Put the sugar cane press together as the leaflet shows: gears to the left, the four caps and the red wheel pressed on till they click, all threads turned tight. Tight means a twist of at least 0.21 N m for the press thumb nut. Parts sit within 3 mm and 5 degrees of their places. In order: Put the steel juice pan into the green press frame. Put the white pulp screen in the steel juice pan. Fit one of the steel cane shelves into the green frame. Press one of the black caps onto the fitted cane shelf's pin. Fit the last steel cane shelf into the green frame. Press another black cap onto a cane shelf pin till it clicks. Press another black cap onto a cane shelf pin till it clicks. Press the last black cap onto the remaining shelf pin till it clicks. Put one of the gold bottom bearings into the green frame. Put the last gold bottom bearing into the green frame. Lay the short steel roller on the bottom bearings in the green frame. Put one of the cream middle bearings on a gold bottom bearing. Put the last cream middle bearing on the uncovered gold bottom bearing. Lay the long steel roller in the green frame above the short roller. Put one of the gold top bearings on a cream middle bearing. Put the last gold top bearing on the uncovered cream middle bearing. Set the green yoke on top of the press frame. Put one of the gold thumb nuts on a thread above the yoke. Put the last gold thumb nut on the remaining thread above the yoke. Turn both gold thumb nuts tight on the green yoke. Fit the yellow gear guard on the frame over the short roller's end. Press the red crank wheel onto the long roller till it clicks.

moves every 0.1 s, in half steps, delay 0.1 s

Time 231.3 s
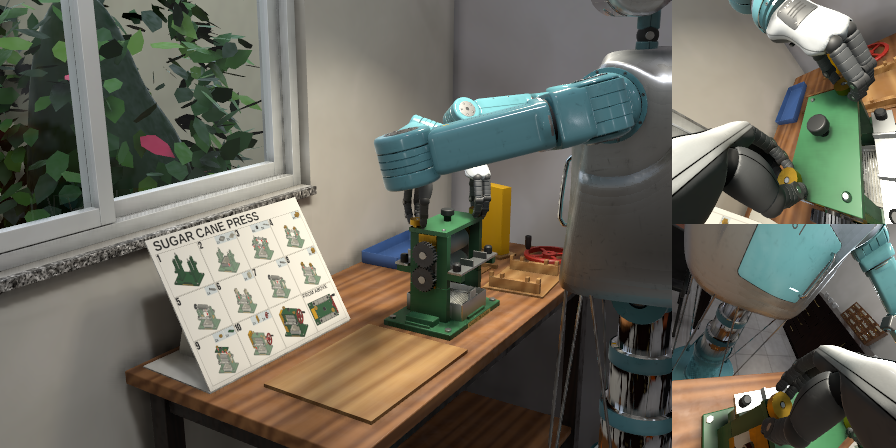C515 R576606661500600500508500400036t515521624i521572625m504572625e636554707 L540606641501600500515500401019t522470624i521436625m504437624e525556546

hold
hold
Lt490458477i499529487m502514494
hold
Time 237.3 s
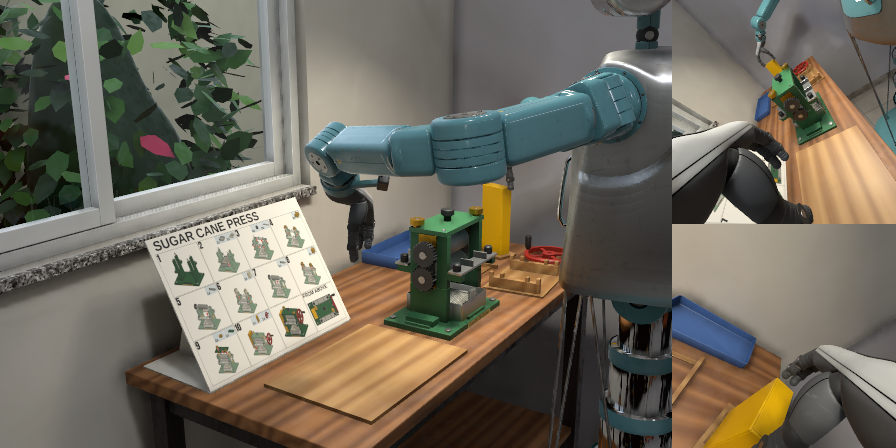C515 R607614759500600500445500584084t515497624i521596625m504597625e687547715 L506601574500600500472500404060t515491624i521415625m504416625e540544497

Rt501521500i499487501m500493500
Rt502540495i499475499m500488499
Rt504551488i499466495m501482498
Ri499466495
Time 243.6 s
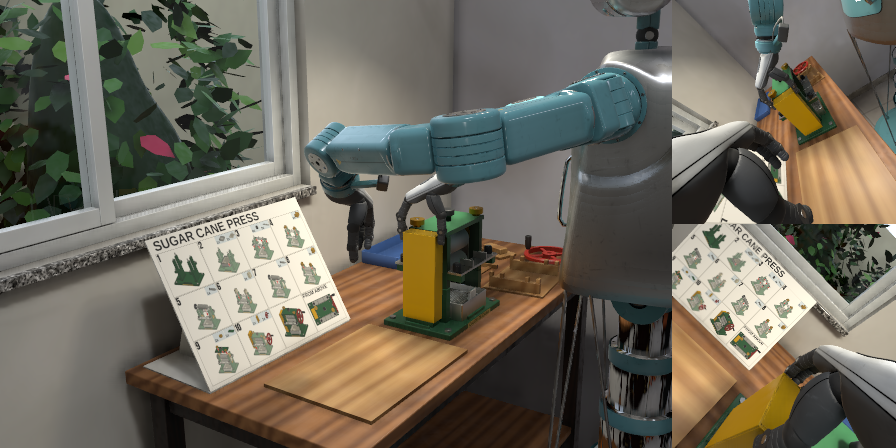C515 R541612629500600499419500559070t515505625i521590626m504590625e605559673 L506601574500600500472500404060t515491624i521415625m504416625e540543497

R500508500t503535495i499477498
R502508500t503540493i499473497m500487498
R502508500
R500508500t503538494i499475498m500487499
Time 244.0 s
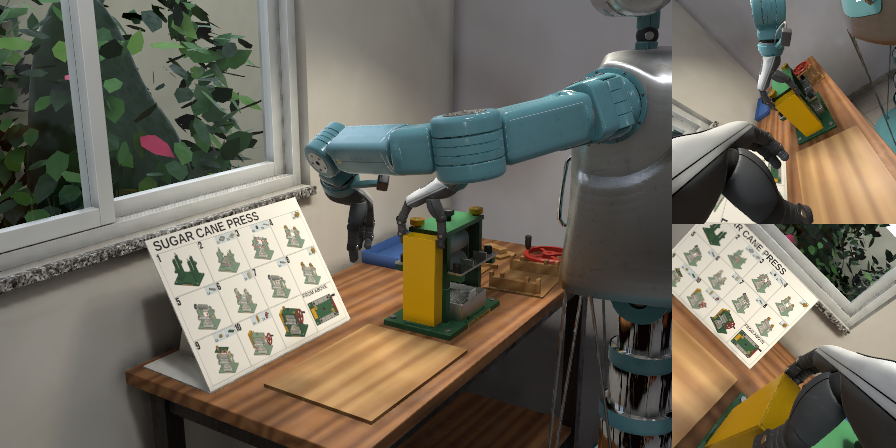C515 R541614629500600499419500559069t515505625i521589626m504590625e606562673 L506601574500600500472500404060t515491624i521415625m504416625e540543497

Rt502536494i500476498m500488499
Rt502535495i500477498m500489499
Rt502534495i500478498
Rt502533496m500490499
R500500500t501525498i499484499m500492499
Rt500508500i500495500m500497500
Rt500499500i500501500m500501500
Rt500499500m500501500
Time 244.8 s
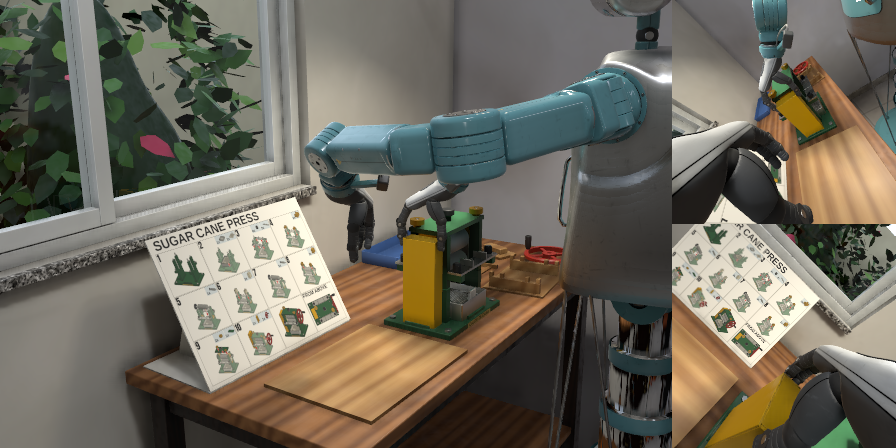C515 R541615629500600499419500559071t515504625i521590625m504591625e606562673 L506601574500600500472500404060t515491624i521415625m504416625e540543497

Rt500499500i500502500m500502500
Rt500499500i500502500m500502500
Rt500494500i500506500m500505500
Rt500492500i500507500m500506500
Rt500495500i500504500
hold
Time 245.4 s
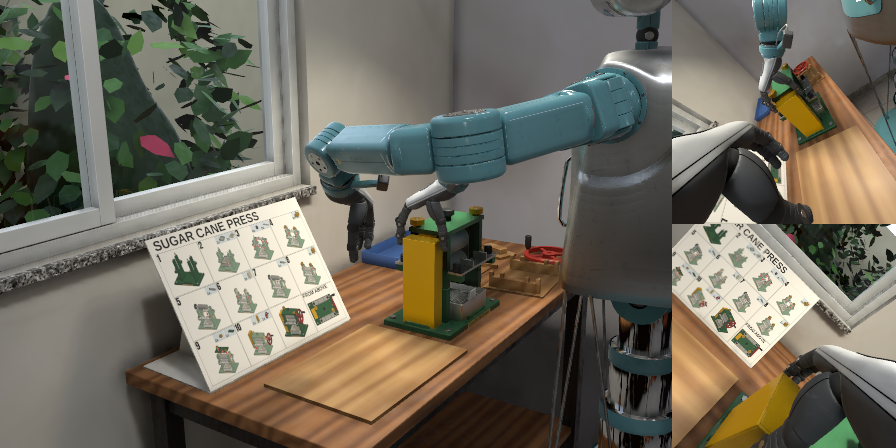C515 R541615629500600499419500559087t515495625i521598625m504597625e606562673 L506601574500600500472500404060t515491624i521415625m504416625e540543497

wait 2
R500496500
R500472500
R500446500t500502500i500497500m501497500
R502436500t500508500i500491500m501492500
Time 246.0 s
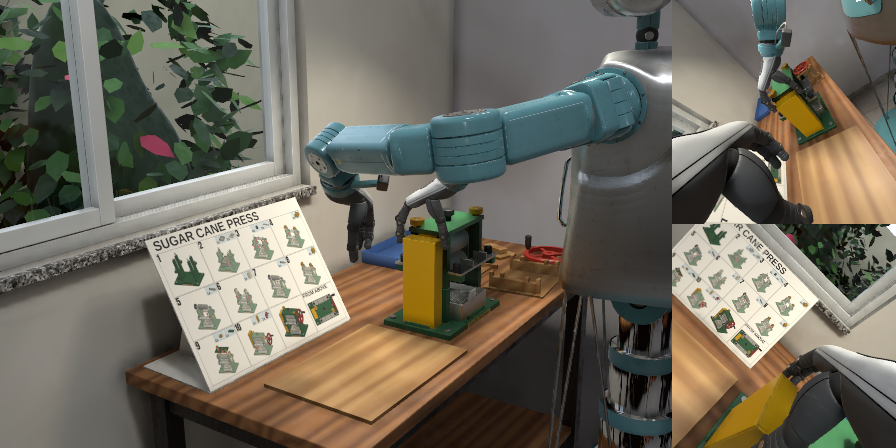C515 R541613629500600499419500559088t515495625i521598625m504598625e606561673 L506601574500600500472500404060t515491624i521415625m504416625e540543497

R506434505t500511500i500488500m500488500e493460509
R518434524502502500500t500510500i500488500m500488500e501442530
R534434545504502502500t500510500i500488500m500488500e517442552
R550448565504500504500t500510500i500489500m500488500e536464568
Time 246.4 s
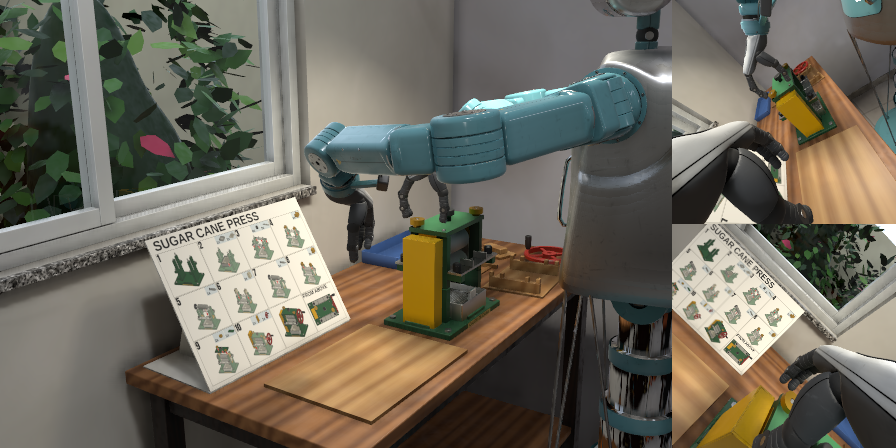C515 R543598631499600500420500559066t515505625i521586625m504587625e605552677 L506601574500600500472500404060t515491624i521415625m504416625e540543497

R561466578t500510500i500495500m500495500e553482577
R567486582502502502500t500502500i500499500e565494580
R569504585t501510499i500491499m500495499e573504575
R569520583502502500500t500501500i500498500m500498500e582510572
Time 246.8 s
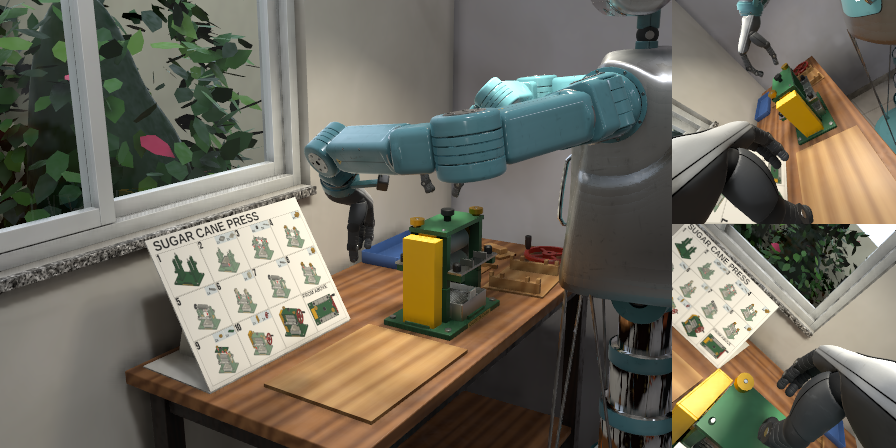C515 R555590647496600502420496560047t515516625i521577625m504578625e616547693 L506601574500600500472500404060t515491624i521415625m504416625e540543497

R569528581504500500500t500508499i500495500m500497500e586510564
R567536578504500502500t499499500i500503500m500501500e595514559
R567542576t500499500e602516552
R567546576502502500500i500503500e609524542
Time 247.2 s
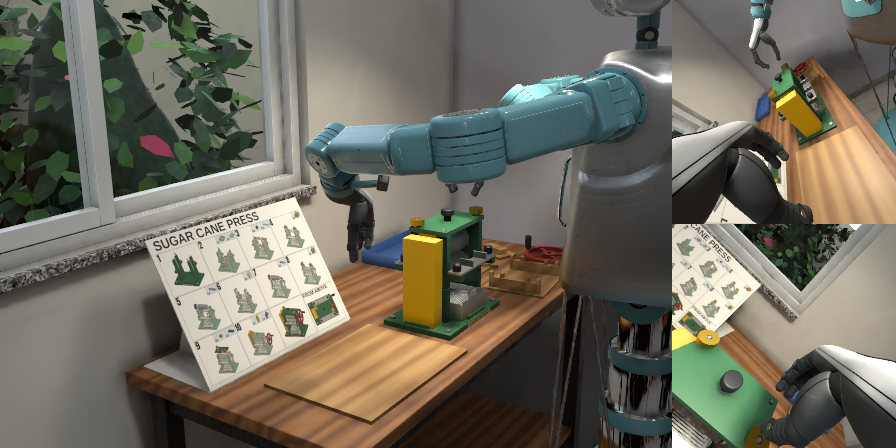C515 R571597666494600504420493560038t515521624i521573625m504575625e641551710 L506601574500600500472500404060t515491624i521415625m504416625e540543497

R565548574502502502500
R566550572t500499500
R566550572
R566550572502500502500
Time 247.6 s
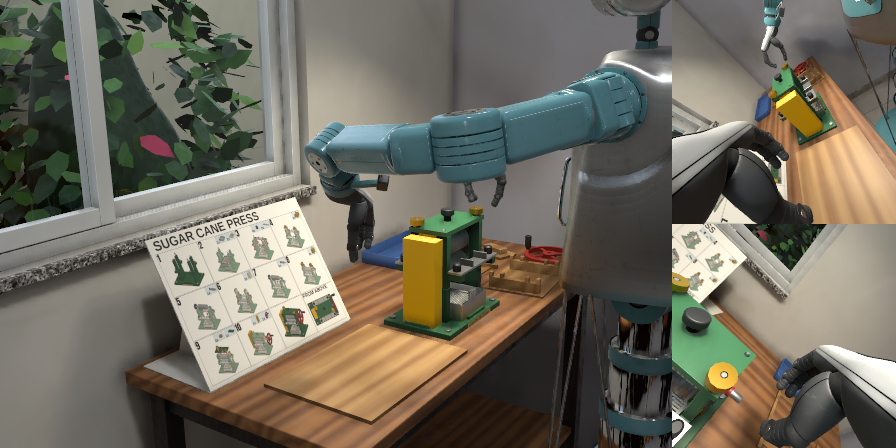C515 R586607682493600505421491560041t515519624i521575625m504576625e666554715 L506601574500600500472500404060t515491624i521415625m504416625e540543497

R566552572
R566552572502502502500
R564550572
R566550572
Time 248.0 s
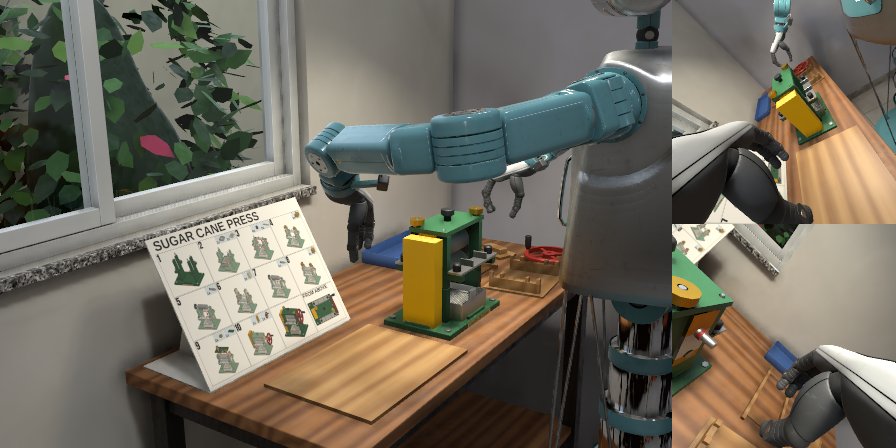C515 R598617696492599506421490561042t515518624i521575625m504576625e684554714 L506601574500600500472500404060t515491624i521415625m504416625e540543497

R566550572502500502500
R568548573
R567546574502500502500
R567544574502502502500
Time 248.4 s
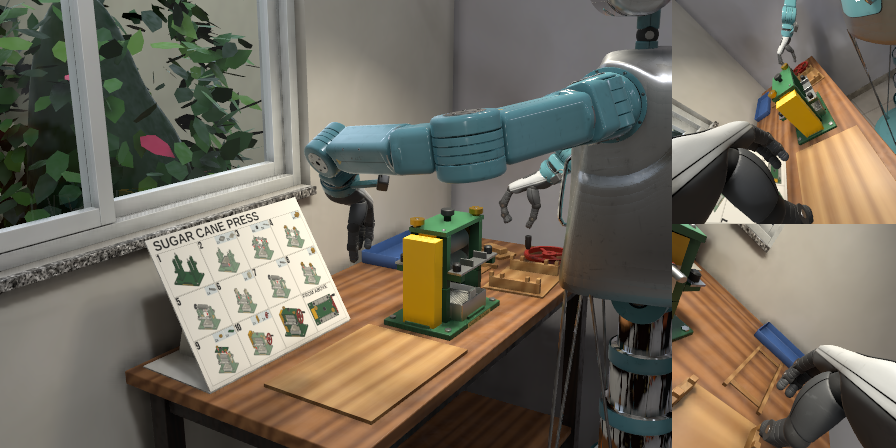C515 R613628712491599507421488561042t515518624i521575625m504576625e700550710 L506601574500600500472500404060t515491624i521415625m504416625e540543497

R567542574
R569540575
R567538574502500502500
R564536570
